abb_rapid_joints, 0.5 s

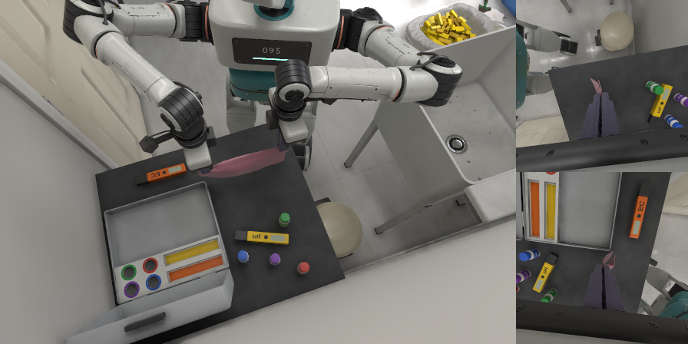R joints 135 28 -117 90 -52 88 120, 459 -144 168, 2 -1 -100, -93 -37 -2, 3. L joints 117 22 -85 100 -64 99 13, 381 47 165, 2 -2 -100, 93 37 1, 2. Torso joints 265. Base. Camera 751 29 921, -36 -5 -93, -8 100 -2
T_ROB_R: MoveAbsJ [135.0,27.7,-117.1,90.1,-52.5,87.8,120.3], vmax, fine, tool0;
T_ROB_R: g_MoveTo 2.6;
T_ROB_L: MoveAbsJ [116.8,22.0,-85.2,99.7,-63.7,98.7,12.5], vmax, fine, tool0;
T_ROB_L: g_MoveTo 2.2;
Set_torso [264.8];
Set_base [0.0,0.0,0.0];

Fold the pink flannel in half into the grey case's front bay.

T_ROB_R: MoveAbsJ [134.2,27.5,-121.7,78.2,-62.4,86.7,109.7], vmax, fine, tool0;
T_ROB_R: g_MoveTo 5.0;
T_ROB_L: MoveAbsJ [116.6,13.4,-86.2,85.4,-74.2,90.2,4.7], vmax, fine, tool0;
T_ROB_L: g_MoveTo 0.4;
